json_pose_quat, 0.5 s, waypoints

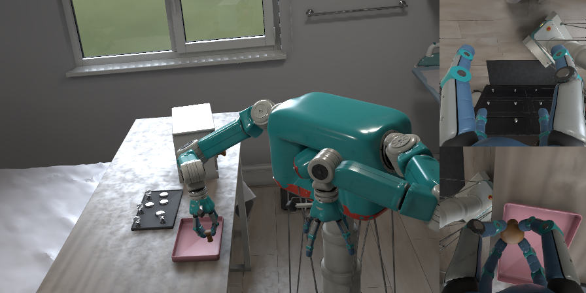R 420 -214 95, -1 17 -99, 14 -98 -17, 28, tips 0 -21 122, 20 0 122, 0 20 122, -21 0 122. L 379 254 253, 0 1 -100, 0 -100 -1, 126, tips 0 73 123, 73 0 123, 0 -73 123, -73 0 123. Base. Camera 1277 1009 1065, -56 -72 -41, -76 65 -11
{"right": {"position": [0.420, -0.214, 0.095], "rotation": [0.085, -0.994, -0.069, -0.002], "gripper": 0.028, "thumb": [0.000, -0.021, 0.122], "index": [0.020, 0.000, 0.122], "middle": [0.000, 0.020, 0.122], "ring": [-0.021, 0.000, 0.122]}, "left": {"position": [0.379, 0.254, 0.253], "rotation": [0.003, -1.000, 0.000, 0.000], "gripper": 0.126, "thumb": [0.000, 0.073, 0.123], "index": [0.073, 0.000, 0.123], "middle": [0.000, -0.073, 0.123], "ring": [-0.073, 0.000, 0.123]}, "base": [0.000, 0.000, 0.000]}

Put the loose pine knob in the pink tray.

{"right": {"position": [0.405, -0.244, 0.087], "rotation": [-0.007, -1.000, 0.000, -0.001], "gripper": 0.013, "thumb": [0.000, -0.011, 0.118], "index": [0.009, -0.002, 0.118], "middle": [0.000, 0.007, 0.116], "ring": [-0.011, -0.002, 0.118]}}
